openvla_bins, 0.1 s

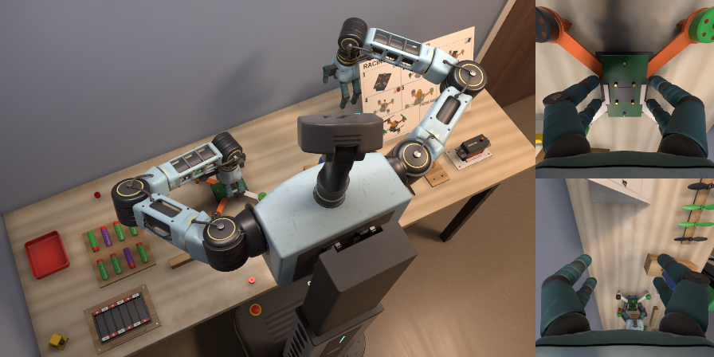R 210 -260 1525, -3 48 88, 44 79 -42, 85, tips 19 -51 131, 19 50 131, -19 51 131, -19 -50 131. L -119 21 1615, -3 47 88, -42 -80 42, 65, tips 19 41 131, 19 -41 131, -19 -42 131, -19 40 131. Base. Camera 1477, 3 -48 -88

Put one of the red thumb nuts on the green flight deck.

128 128 128 128 128 128 195 128 128 128 128 128 128 128 128 128 128 128 128 128 126 125 128 128 128 151 128 128 128 128 128 128 128 128 128 128 128 128 128 128 128
